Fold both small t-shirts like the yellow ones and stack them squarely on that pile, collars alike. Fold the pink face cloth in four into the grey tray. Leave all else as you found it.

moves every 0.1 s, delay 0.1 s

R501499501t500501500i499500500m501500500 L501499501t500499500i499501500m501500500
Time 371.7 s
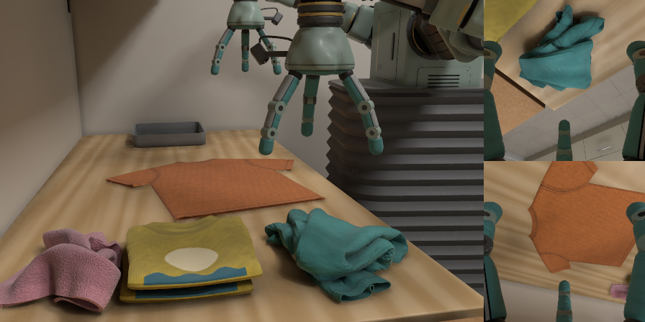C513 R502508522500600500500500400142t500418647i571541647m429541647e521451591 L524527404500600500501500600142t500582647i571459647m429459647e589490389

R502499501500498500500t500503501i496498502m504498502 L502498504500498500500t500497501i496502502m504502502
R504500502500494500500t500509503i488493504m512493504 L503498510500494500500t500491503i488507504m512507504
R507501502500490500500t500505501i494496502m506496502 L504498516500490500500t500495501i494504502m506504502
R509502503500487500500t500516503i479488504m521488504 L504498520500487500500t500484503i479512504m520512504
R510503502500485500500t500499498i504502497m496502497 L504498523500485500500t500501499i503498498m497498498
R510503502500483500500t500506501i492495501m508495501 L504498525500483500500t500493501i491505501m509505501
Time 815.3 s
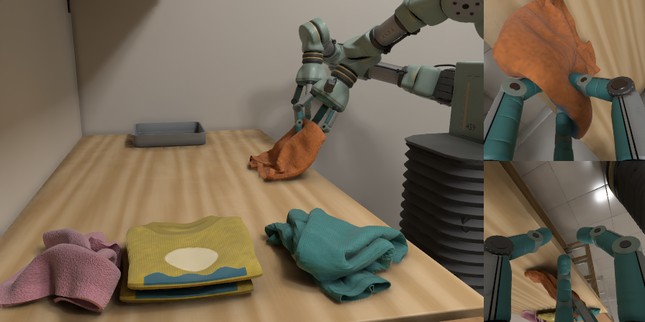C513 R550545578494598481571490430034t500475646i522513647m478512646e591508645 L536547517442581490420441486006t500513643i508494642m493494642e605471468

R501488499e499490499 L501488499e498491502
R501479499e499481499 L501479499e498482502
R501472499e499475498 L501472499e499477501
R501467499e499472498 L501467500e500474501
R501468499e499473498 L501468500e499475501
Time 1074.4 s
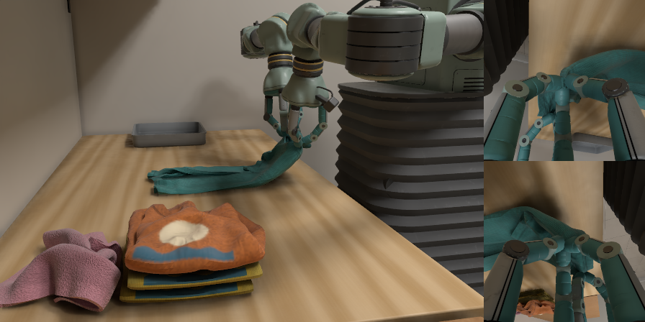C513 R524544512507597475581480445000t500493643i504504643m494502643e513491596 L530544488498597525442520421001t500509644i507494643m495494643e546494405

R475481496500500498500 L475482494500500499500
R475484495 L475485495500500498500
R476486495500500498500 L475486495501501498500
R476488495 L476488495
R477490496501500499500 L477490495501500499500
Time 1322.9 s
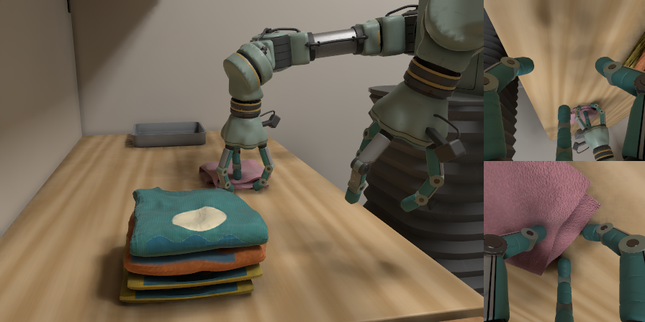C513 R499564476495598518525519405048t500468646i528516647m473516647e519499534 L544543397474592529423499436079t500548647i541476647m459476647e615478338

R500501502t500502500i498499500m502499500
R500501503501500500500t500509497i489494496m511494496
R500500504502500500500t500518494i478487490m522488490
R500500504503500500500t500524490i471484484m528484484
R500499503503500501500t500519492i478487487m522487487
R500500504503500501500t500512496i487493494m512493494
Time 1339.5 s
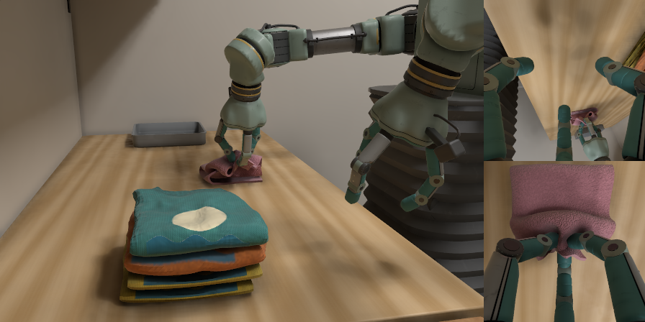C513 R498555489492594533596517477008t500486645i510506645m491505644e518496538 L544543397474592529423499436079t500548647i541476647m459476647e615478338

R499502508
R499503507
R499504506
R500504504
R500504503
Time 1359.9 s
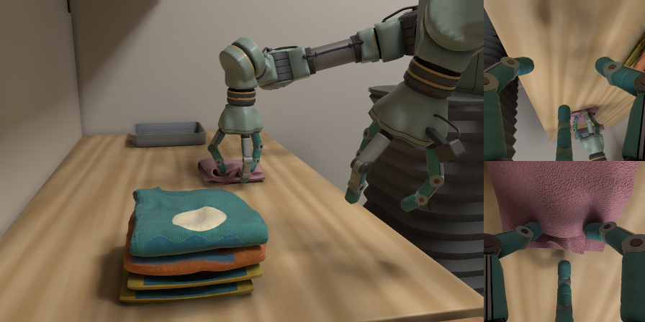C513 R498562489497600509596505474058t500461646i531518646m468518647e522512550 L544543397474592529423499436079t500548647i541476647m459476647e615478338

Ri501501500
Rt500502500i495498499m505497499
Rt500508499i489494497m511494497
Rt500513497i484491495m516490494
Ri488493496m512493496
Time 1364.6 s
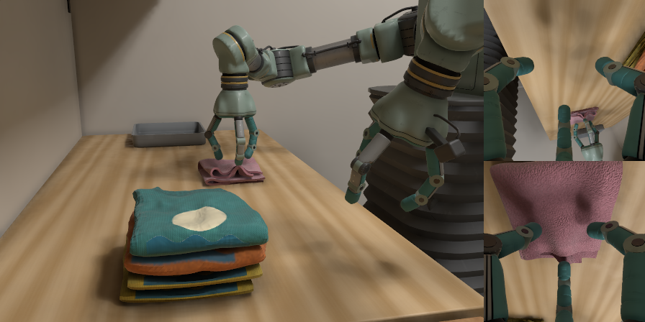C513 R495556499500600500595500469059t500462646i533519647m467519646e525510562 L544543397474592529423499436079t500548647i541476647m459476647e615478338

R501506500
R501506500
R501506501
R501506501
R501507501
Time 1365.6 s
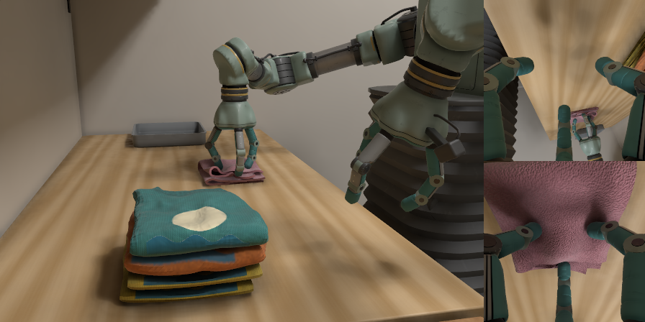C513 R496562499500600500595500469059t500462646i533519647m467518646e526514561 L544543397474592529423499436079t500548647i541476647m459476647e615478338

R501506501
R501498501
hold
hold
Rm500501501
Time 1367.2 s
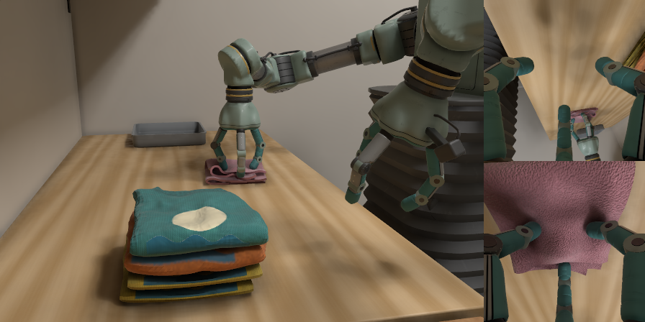C513 R498562498500600500589500454060t500461647i533518647m467519647e526514562 L544543397474592529423499436079t500548647i541476647m459476647e615478338

R509501500499511500500
R509501500499511500500
R509500500500512500500
R510501501500512499500t500501499i501503500
R511501500500513499500i501503501m500500501
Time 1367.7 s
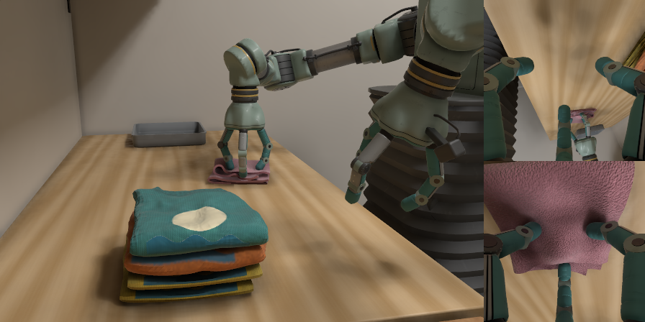C513 R501562498499600500581501441060t500462647i532518646m467519646e526512563 L544543397474592529423499436079t500548647i541476647m459476647e615478338

R511501500499513499500m501500501
R512500500500514500500t500501500
R512500501500514500500
R512501500500515500500
R513501500499515499500i502502501m500499500
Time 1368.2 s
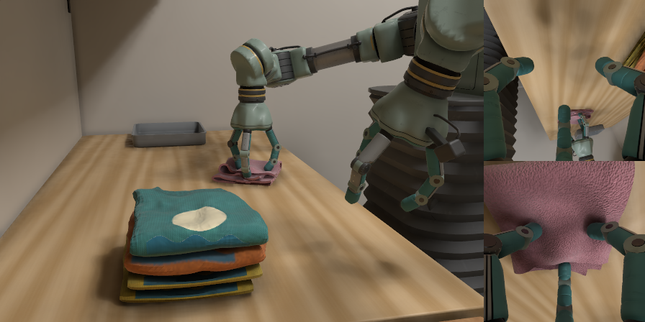C513 R505562498499600500568500427059t500463646i532519647m467519647e526510564 L544543397474592529423499436079t500548647i541476647m459476647e615478338

R513501500499515499500
R514501500499516499500
R514501500500516500500
R515500500500516500500t500500501
R515501500500516500500i502501501
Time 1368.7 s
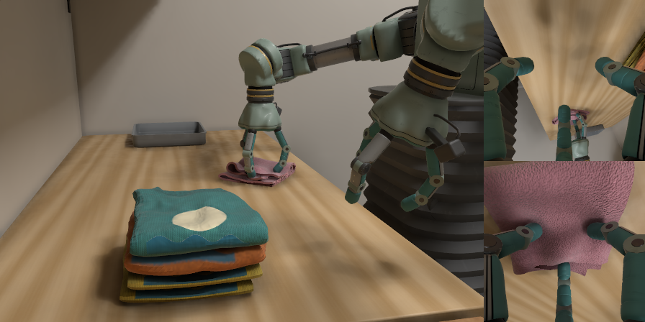C513 R510562497500600500550500414059t500463646i532519647m467519647e526508566 L544543397474592529423499436079t500548647i541476647m459476647e615478338

R516501501500516499500t500499500i502501500
R516501501500516499500m501500499
R516501500500515499500i503501500
R516500500500514500500
R516500500500513500500m500501500
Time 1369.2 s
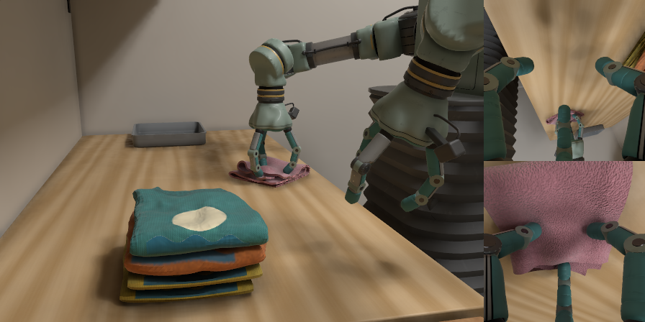C513 R516562496500600500530500405059t500462646i533519646m468518646e525506566 L544543397474592529423499436079t500548647i541476647m459476647e615478338

R516501500500512500500i502502501
R516501500499512499500
R516501500499512499500
R516500500500512500500t500500501
R516500500500512500500
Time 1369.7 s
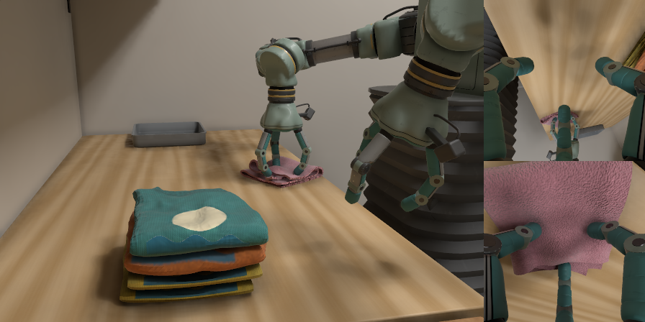C513 R522563496500600499513499401060t500462646i533519647m468519646e525504566 L544543397474592529423499436079t500548647i541476647m459476647e615478338

R516501500500511500500m500500501
R516501501500511499500
R516501501500510500500
R515500500500510500500
R515501500500510500500
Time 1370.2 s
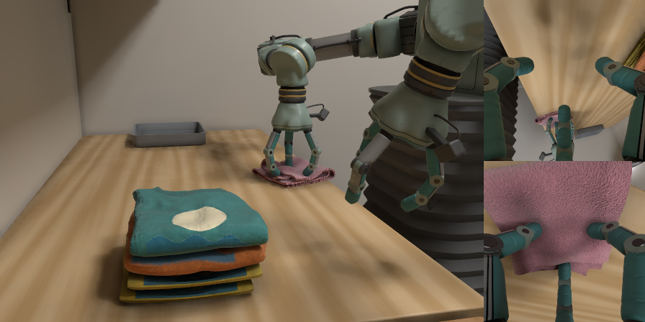C513 R527562496500600500497500400060t500462647i533519647m467519647e525502566 L544543397474592529423499436079t500548647i541476647m459476647e615478338

R514501500500509499500
R514501501500509499500t500500499
R513501501500508500500
R513501501499508500500
R513500500499508500500t500499500
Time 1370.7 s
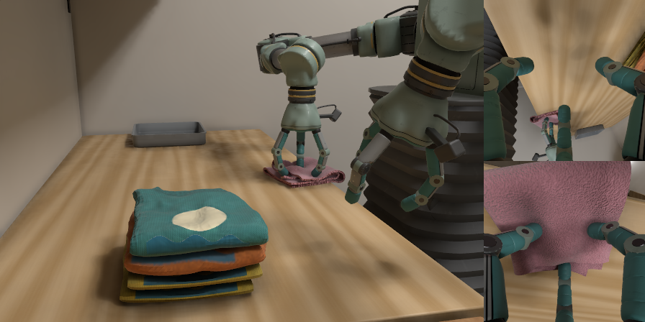C513 R532563495500600500484500401059t500463646i533520647m467519647e524501565 L544543397474592529423499436079t500548647i541476647m459476647e615478338

R513501500500508500500
R512501501500508500500m500499500
R512501501500507500500t500499501i503500501m500499499
R512500501500507499500
R511500501500506499500
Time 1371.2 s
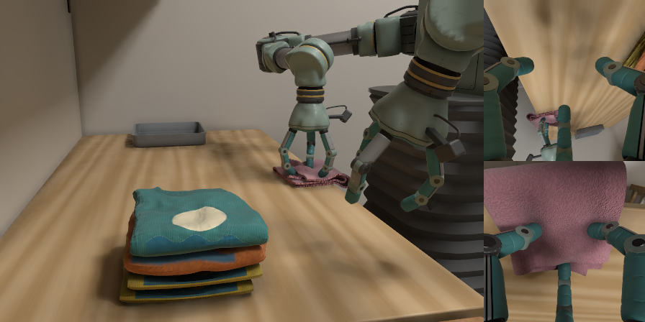C513 R537563495500600499474499404060t500462646i533519647m467519647e523500564 L544543397474592529423499436079t500548647i541476647m459476647e615478338

hold
R504501501t500499500
hold
Ri502501500
hold
R501499501
R501498501
R502497501t500498500m499501500
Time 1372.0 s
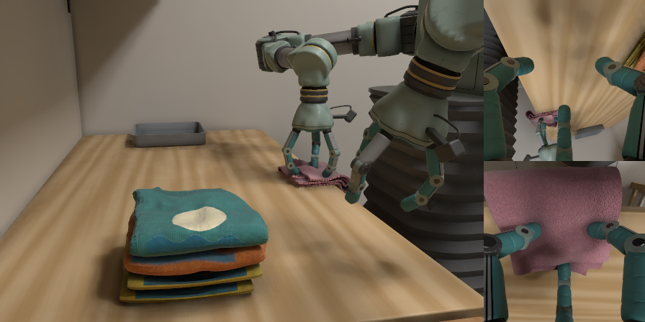C513 R539562494501600499469500405060t500462646i533519647m467519646e523499563 L544543397474592529423499436079t500548647i541476647m459476647e615478338

R502495501m499501501
R502493501
R501491501
R501489501t500499501i502501500
R500489501i500501500
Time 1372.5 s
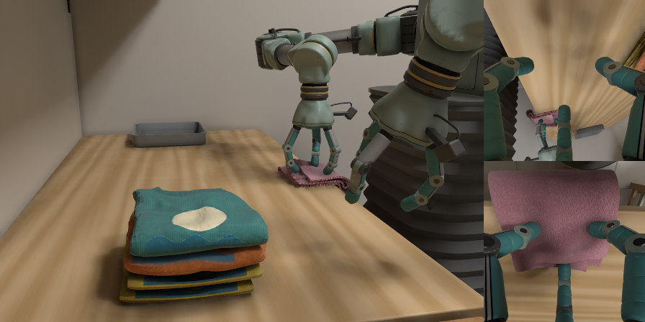C513 R539561495501600499469500405063t500460646i535519647m466520647e523498563 L544543397474592529423499436079t500548647i541476647m459476647e615478338

R500489501t500501500i499500500
R500491501
R500493501
R501495501
hold
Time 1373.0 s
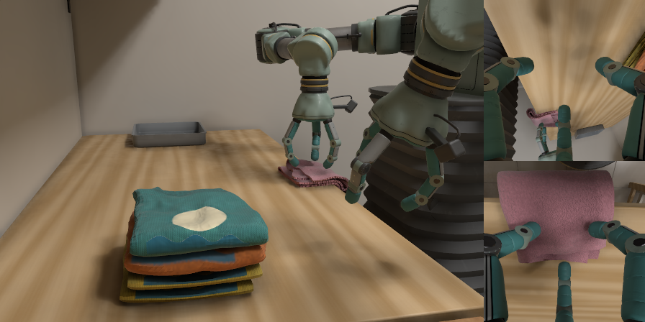C513 R539557494501600499469500405062t500461647i534520647m466520647e523494563 L544543397474592529423499436079t500548647i541476647m459476647e615478338

R501498501
hold
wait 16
R500496501500497501500t500498500i501500500m499501500
R500493502500493501500t500497500i502501500m498501500
R500490502500490501500
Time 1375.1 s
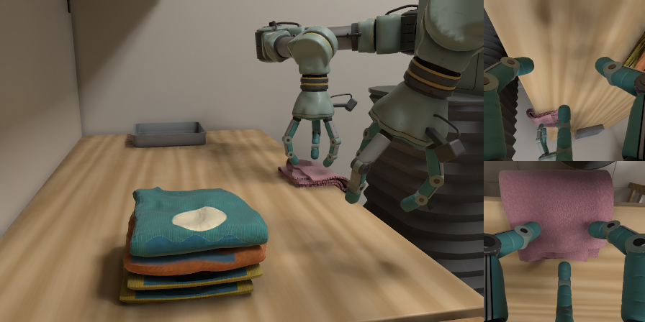C513 R538556495500600500471500404063t500460647i534520647m466520647e522494563 L544543397474592529423499436079t500548647i541476647m459476647e615478338

R500488502500488500500t500497500i503502500m497502500
R500486502500486500500
R500485502500484500500t500497500i503502500m496502500
R499484502500482500500t500497500
R499484502500482500500t500496500i503502500m497502500e500495502
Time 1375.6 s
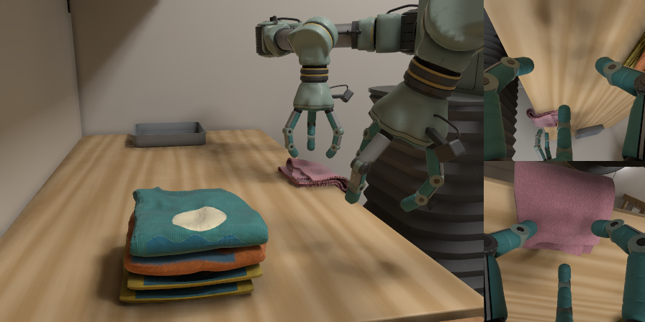C513 R538551495500600500490500400072t500456647i538522647m462522647e522490563 L544543397474592529423499436079t500548647i541476647m459476647e615478338

R499484502500484500500e500495502
R500486503500486500500t500497500i503502500m498501500e501497500
R500487502500488501500i502501500
R500490502500489500500t500499500
R500494502
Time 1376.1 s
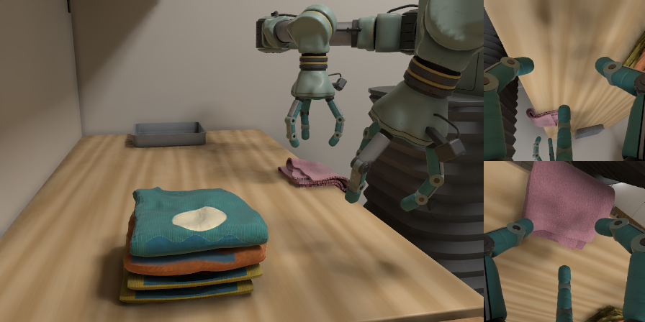C513 R538545496500600500512500401079t500452647i541524647m459524647e523488564 L544543397474592529423499436079t500548647i541476647m459476647e615478338

R500496501500496500500
R501498501
hold
hold
B497499500
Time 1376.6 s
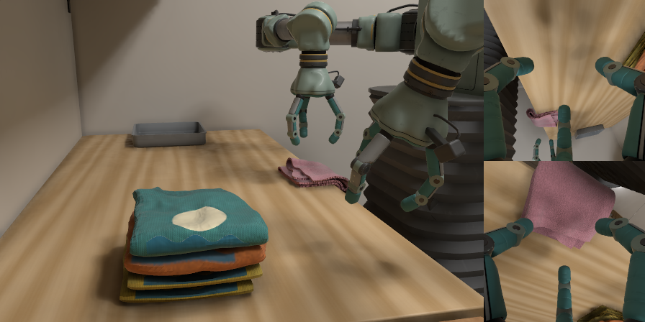C513 R538544496500600500517500402079t500452647i541524647m459524647e523487564 L544543397474592529423499436079t500548647i541476647m459476647e615478338

B490494500
B479488500
B467481500
B457476500
B450472500
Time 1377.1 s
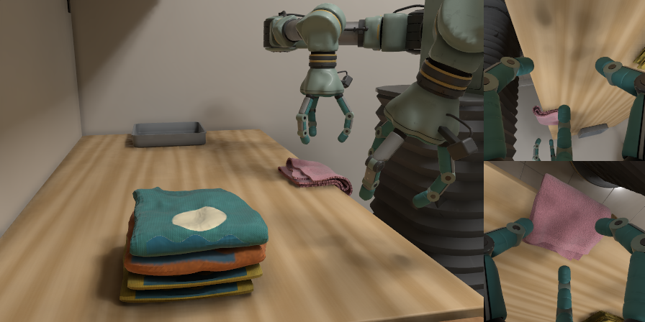C513 R546544502500600500517500402079t500452647i541524647m459524647e529487570 L552543404474592530423499436079t500548647i541476647m459476647e622478344

B444469500
B441467500
B441467500
B444468500
B448470500
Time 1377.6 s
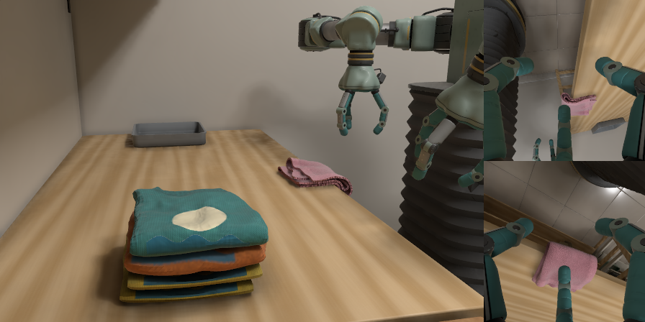C513 R572544524500600500517500402079t500452647i541524647m459524647e555487590 L579543426474592529423499436079t500548647i541476647m459476647e647478364

B454474500
B463479500
B473485500
B485492500
hold
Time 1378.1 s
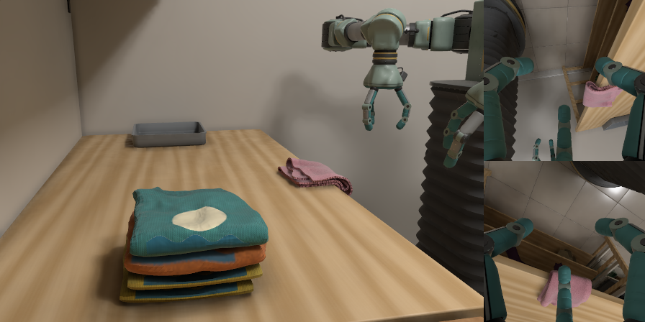C513 R590544539500600499517500402079t500452647i541524647m459524647e574487606 L596542440474592529423498436079t500548647i541476647m459476647e666478380

hold
hold
R502498501
hold
hold
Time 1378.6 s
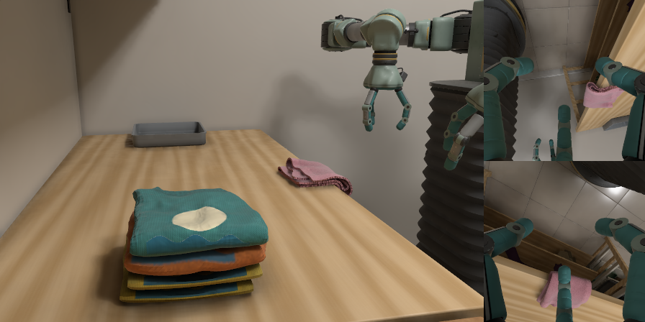C513 R590544538500600500517500402079t500452647i541524647m459524647e575487607 L596543440474592529423499436079t500548647i541476647m459476647e667478381

hold
hold
R499500498500497502500m499501500
R498500497501494503500t500499500i501501500m498501500
R497500495501491505500
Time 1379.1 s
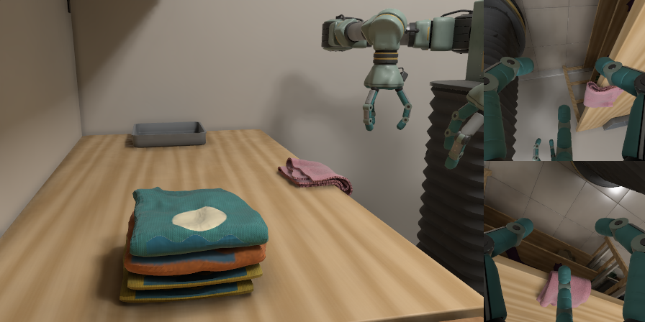C513 R590544538499600500519500402079t500452647i541524647m459524647e575487607 L596543440474592529423499436079t500548647i541476647m459476647e667478381

R496500494502490505500t500498500i502501500
R495501494501490505500 L501498501
R495501494501490505500i502501500m498501500
R495502494501489506500t500499500
R495502493502488507500t500498500
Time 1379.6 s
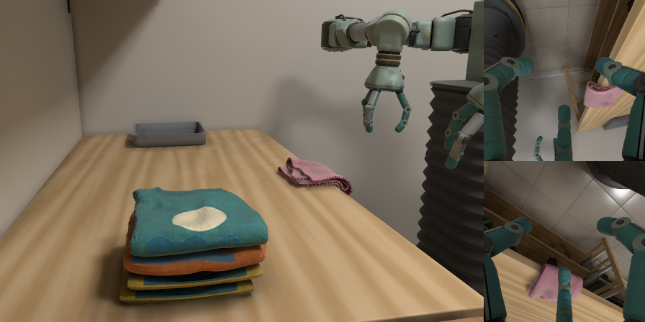C513 R587545535492600501532504405084t500450647i543525647m457525647e574487602 L596543440474592529423499436079t500548647i541476647m459476647e667478381

R494502492502488507500
R494503491502487507500t500498500i502501500m498501500
R493503491502487507500
R493504491502486507500t500498500i502501500m498501500
R493504490502485508500e498514488
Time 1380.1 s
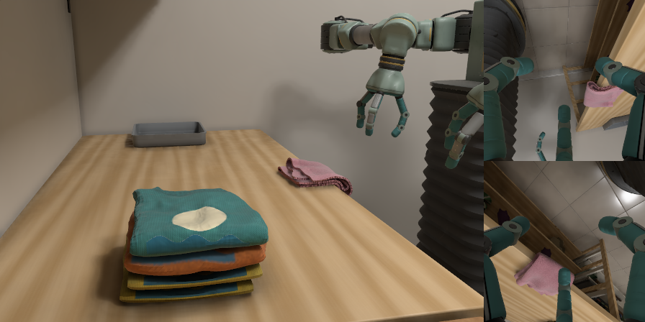C513 R584547531482598502549511413088t500448647i545526647m455526647e572488597 L596543440474592529423499436079t500548647i541476647m459476647e667478381

R493505489502484508500t500498500i502501500m498501500
R493506488502483509500
R492506488502483510500t500498500i502501500m498501500
R492507488503482510500i502501500
R491507487503482510500t500498500i502501500m498501500
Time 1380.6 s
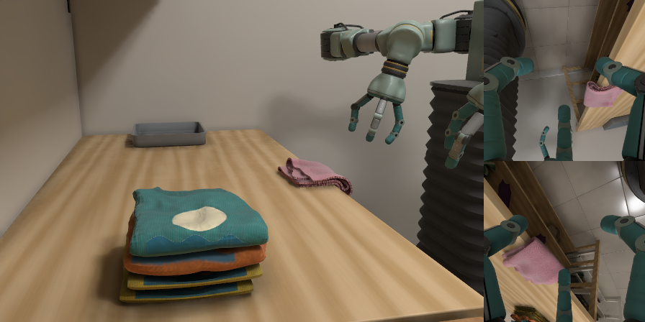C513 R580549526469595500566521428093t500445647i547527647m453527647e572494592 L596543440474592529423499436079t500548647i541476647m459476647e667478381

R491508487503482510500t500498500i502501500
R491509487503482510500t500497500i502501500m497502500
R491509487503481510500t500498500i502501500e504530494
R491509487503481510500e505531495
R491509487504484512500
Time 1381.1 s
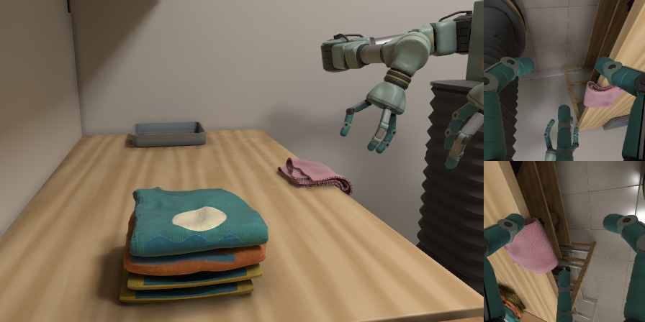C513 R575553520457590495579535449099t500442647i549529647m450529647e572501587 L596543440474592529423499436079t500548647i541476647m459476647e667478381

R491509486506486514500t500499500i501501500
R492510486507488515500
R493512486508489515500
R493512486507489515500
R493512487507490515500t500499500i501500500m499501500
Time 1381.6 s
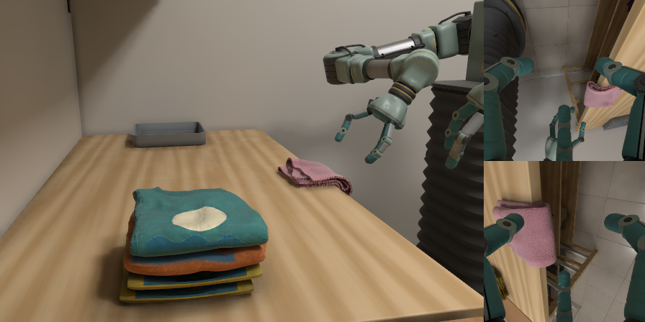C513 R571558514441581493578554469101t500441647i550529647m450529647e573509581 L596543440474592529423499436079t500548647i541476647m459476647e667478381

R493512488506490514500
R493512488506491513500
R494512489506491512500
R494511489506491512500i501501500m499500500
R495511490505492511500
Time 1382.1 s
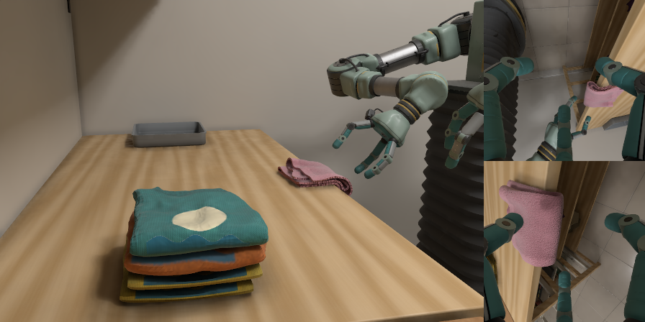C513 R567563509428569492569571486102t500441647i551529647m449530647e575517575 L596543440474592529423499436079t500548647i541476647m459476647e667478381

R494510491505492511500
R495510491505493510500
R495510491505493510500t500499500
R496509492504493509500
R496509492504494509500
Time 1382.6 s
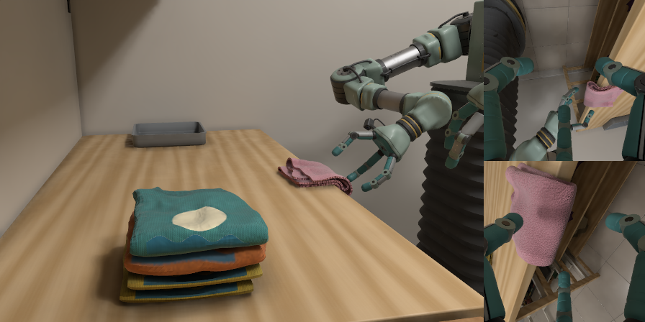C513 R563568504419557488558582500103t500440647i552530647m448530647e577522571 L596543440474592529423499436079t500548647i541476647m459476647e667478381

R496508493504494508500
R497508493504495508500
R498505496503496505500
R499502498501498503500
hold
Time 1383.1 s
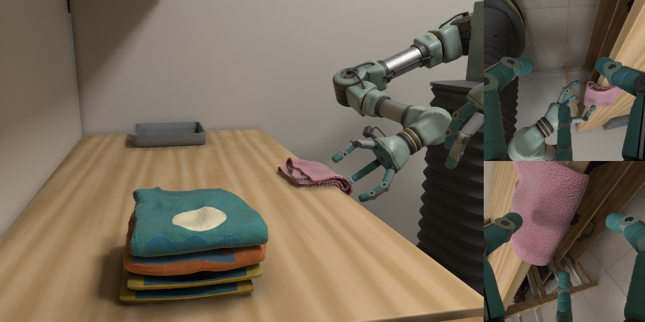C513 R562571501415550485550586508103t500440647i552530647m448530647e578523568 L596543440474592529423499436079t500548647i541476647m459476647e667478381

hold
hold
R499499501
R498500501500500501500
R496500500499500502500
R495501500499500502500
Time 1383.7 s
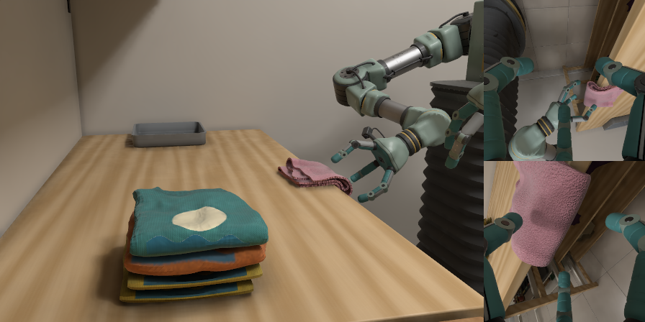C513 R561571501414549485549587508103t500440647i552530647m448530647e578522568 L596543440474592529423499436079t500548647i541476647m459476647e667478381

R494500499499500502500
R493500499499500503500
R492500499499500503500
R491501500499500503500
R491500500500500503500
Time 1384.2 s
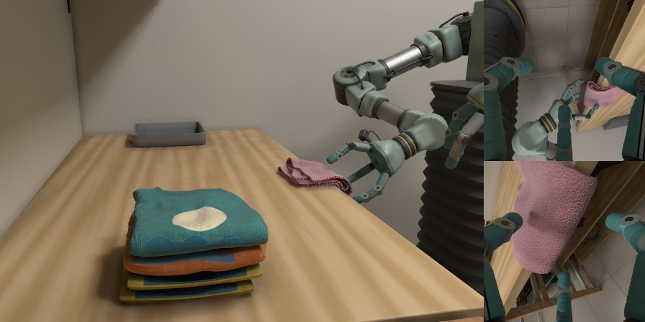C513 R558572500413546484545589507103t500440647i552530647m448530647e577522567 L596543440474592529423499436079t500548647i541476647m459476647e667478381

R490500499500500503500
R490499499
R491498499499500502500
R491498499
R492498499
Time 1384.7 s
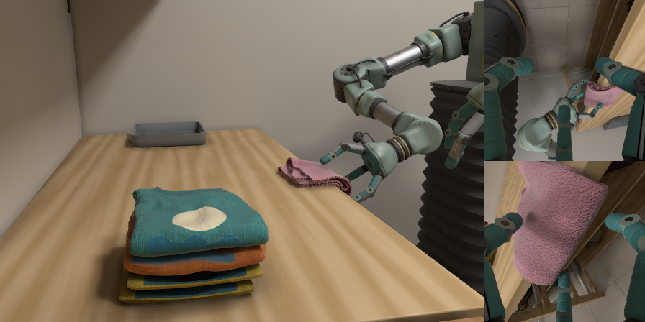C513 R553572499411543484542590507103t500440647i552530647m448530647e577520567 L596543440474592529423499436079t500548647i541476647m459476647e667478381

R492499499500500501500
R494499500
R494499500500500501500
R495498500
R497499500499500501500
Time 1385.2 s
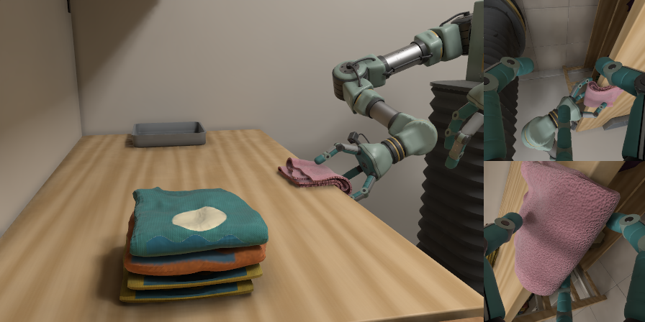C513 R550572499410542484541591507103t500440647i552530647m448530647e576519566 L596543440474592529423499436079t500548647i541476647m459476647e667478381

hold
hold
hold
R501497501t500501500
R502496501t500506500i494496500m506497500
R502495502t500503500i498499500m502499500
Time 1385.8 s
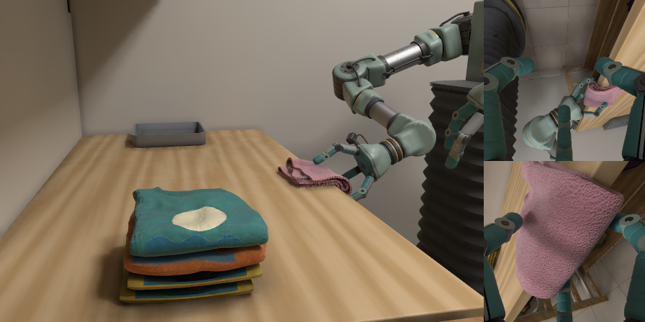C513 R549572499410541484541591506103t500440647i552530647m448530647e576518566 L596543440474592529423499436079t500548647i541476647m459476647e667478381

R502495502t500506500i493496500m506496500
R502495502t500513499i484491498m516491498
R503495501t500502500i498499500m502499500
R503494501501500501500t500496500i499499500m501500500
R503494501t500497500i505503500m495503500
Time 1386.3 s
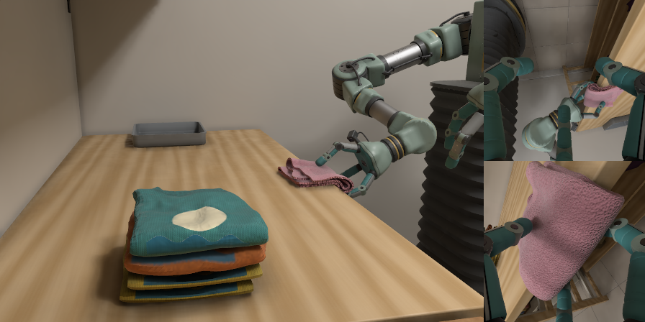C513 R550571499410541484541591506077t500452646i539523646m460523646e576518567 L596543440474592529423499436079t500548647i541476647m459476647e667478381

R503494501i502501500
R504495501t500503500i500500499m500499500
R504495502t500503500i495497500m505497500
R504495502t500508500i487492499m513492499
R504494502t500503500i497498500m503499500
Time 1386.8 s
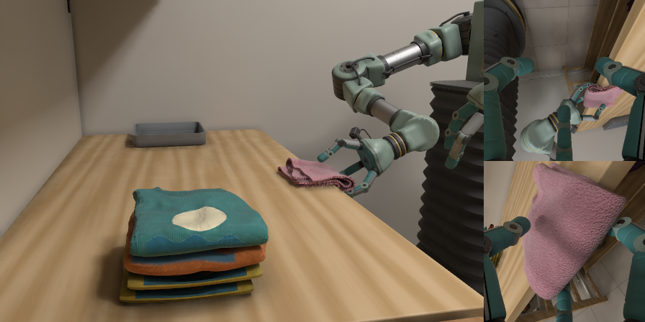C513 R551569499410541485540591507084t500449647i543525646m457525647e576518567 L596543440474592529423499436079t500548647i541476647m459476647e667478381

R504494501t500511499i489494498m510494498
R503494501t500501500i504503500m496502500
R503495501t500501500i503502500m498501500
R503495502i505503501
R503495502t500501501i501500501m500500501
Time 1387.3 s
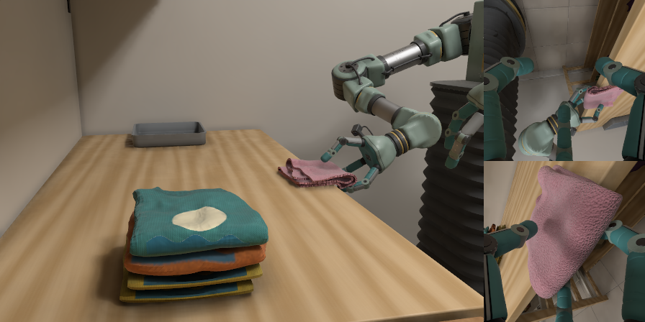C513 R552567499410541485540591507070t500456646i536521646m463521646e576519567 L596543440474592529423499436079t500548647i541476647m459476647e667478381

R502495501t500501500
R502495501
hold
hold
hold
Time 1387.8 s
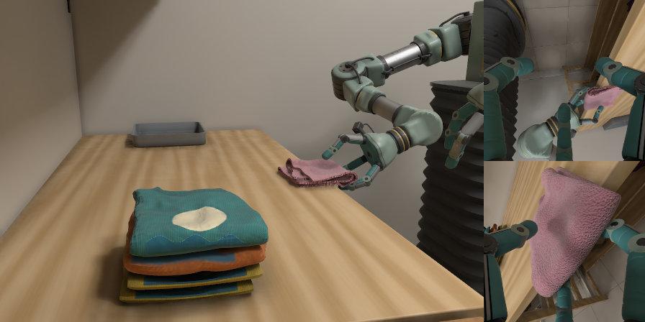C513 R553566499410541484540591507070t500457646i538522647m463521647e576518568 L596543440474592529423499436079t500548647i541476647m459476647e667478381

Rt500503500i497498500m502499500
Rt500505500i494496499m507496499
R500499501t500502500i498499500m502499500
Rt500506499i492496498m508495498
Rt500501500i500500501m501500500
Rt500505499i494497499m506497499
